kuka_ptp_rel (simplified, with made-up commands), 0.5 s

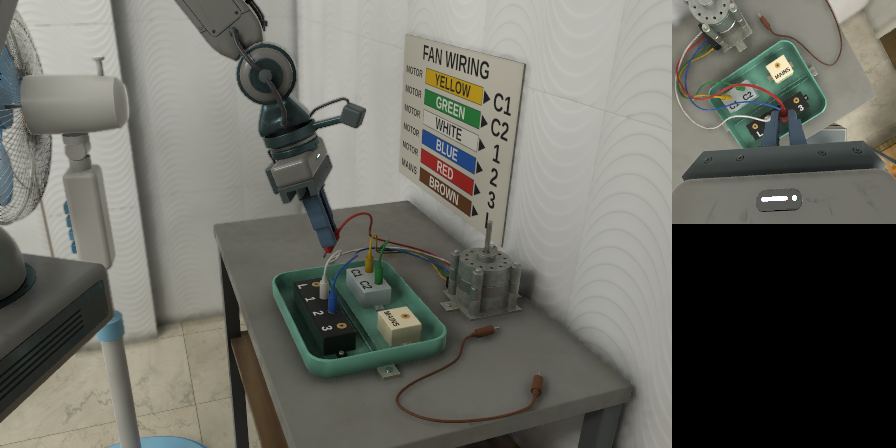R joints 31 22 -35 126 12 18 13, 251 -416 157, 1 -34 -94, -100 -8 2, 11. Torso joints 552. Base. Camera -452 -598 491, 89 22 -40, 24 -97 0

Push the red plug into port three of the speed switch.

PTP_REL {A1 5.23, A2 8.34, A3 6.60, A4 11.46, A5 2.27, A6 -37.49, A7 2.17}
GRIP(0.3)
